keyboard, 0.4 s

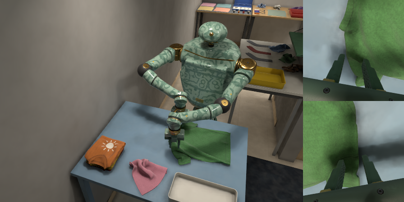R 173 1016 1100, 4 100 -1, -89 4 46, 37. L 122 1019 908, 4 100 -1, 99 -4 -13, 37. Base. Camera 1072, -1 60 80, 100 2 0

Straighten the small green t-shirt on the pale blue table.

R> f24 e3 l1 L> a1 f24 s1 q6 l1
